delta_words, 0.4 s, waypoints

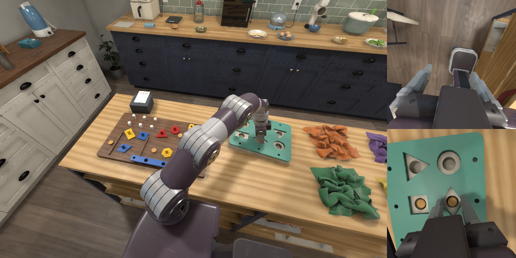R 369 694 494, 33 94 -10, -27 -1 -96, 44. L -417 565 -226, 0 100 0, 21 0 98, 94. Base. Head -78 51. Camera 752, 0 78 62, 100 0 0

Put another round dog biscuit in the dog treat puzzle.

R left 41 up 43 away 10 ccw 9 L right 0 tipaway 0 B500500500
